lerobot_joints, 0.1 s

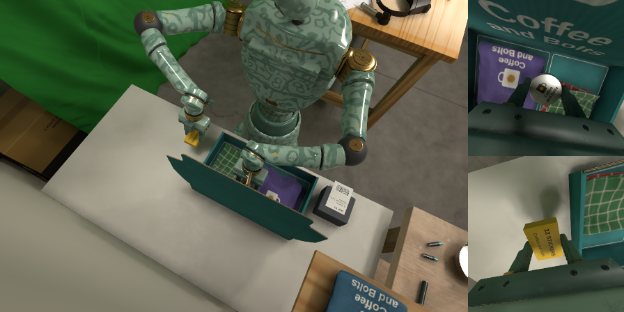R joints 118 44 -119 118 104 -79 95, 484 -197 902, 20 0 -98, -2 100 -1, 54. L joints 99 22 -94 89 107 -100 100, 567 86 903, 20 4 -98, 2 -100 -4, 59. Torso joints 267. Base. Camera 856 164 1864, -35 -17 -92, -48 88 2
{"right_j1.pos": 117.9, "right_j2.pos": 44.1, "right_j3.pos": -118.7, "right_j4.pos": 117.6, "right_j5.pos": 104.2, "right_j6.pos": -78.6, "right_j7.pos": 95.4, "right_grip.pos": 49, "left_j1.pos": 98.5, "left_j2.pos": 21.8, "left_j3.pos": -94.1, "left_j4.pos": 88.7, "left_j5.pos": 107.3, "left_j6.pos": -99.6, "left_j7.pos": 99.9, "left_grip.pos": 54, "t1.pos": 266.9, "forward.pos": 0.0, "left.pos": 0.0, "turn_left.pos": 0.0}

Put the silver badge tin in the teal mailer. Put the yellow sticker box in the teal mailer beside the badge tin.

{"right_j1.pos": 118.0, "right_j2.pos": 43.9, "right_j3.pos": -118.7, "right_j4.pos": 117.2, "right_j5.pos": 104.5, "right_j6.pos": -78.7, "right_j7.pos": 95.6, "right_grip.pos": 47, "left_j1.pos": 96.4, "left_j2.pos": 15.1, "left_j3.pos": -93.4, "left_j4.pos": 78.6, "left_j5.pos": 105.2, "left_j6.pos": -97.9, "left_j7.pos": 96.1, "left_grip.pos": 52, "t1.pos": 266.9, "forward.pos": 0.0, "left.pos": 0.0, "turn_left.pos": 0.0}
